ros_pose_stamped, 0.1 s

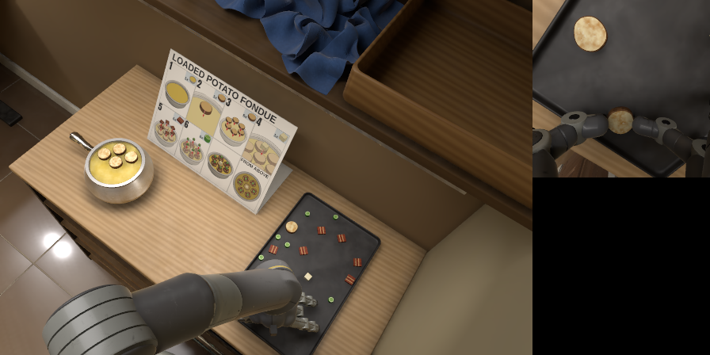R 501 -20 826, 4 -3 -100, 82 -57 5, 26, tips 0 -27 158, 30 113 167, 0 23 161, -30 112 167. Base. Camera 285 -141 1923, 36 35 -87, 79 -61 8
pose: {position: {x: 0.5013, y: -0.0196, z: 0.8257}, orientation: {x: 0.887, y: 0.461, z: 0.011, w: 0.021}}
gripper: {position: 0.0263}
thumb: {thumb_x: 0.0000, thumb_y: -0.0267, thumb_z: 0.1576}
index: {index_x: 0.0303, index_y: 0.1127, index_z: 0.1669}
middle: {middle_x: 0.0000, middle_y: 0.0229, middle_z: 0.1607}
ring: {ring_x: -0.0303, ring_y: 0.1117, ring_z: 0.1671}
base: {forward: 0.0000, left: 0.0000, turn_left: 0.000}

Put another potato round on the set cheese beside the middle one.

pose: {position: {x: 0.4986, y: -0.0035, z: 0.8515}, orientation: {x: 0.884, y: 0.467, z: 0.011, w: 0.021}}
gripper: {position: 0.0115}
thumb: {thumb_x: 0.0000, thumb_y: -0.0234, thumb_z: 0.1565}
index: {index_x: 0.0303, index_y: 0.1081, index_z: 0.1694}
middle: {middle_x: 0.0000, middle_y: 0.0179, middle_z: 0.1588}
ring: {ring_x: -0.0303, ring_y: 0.1042, ring_z: 0.1716}
base: {forward: 0.0001, left: 0.0000, turn_left: 0.000}
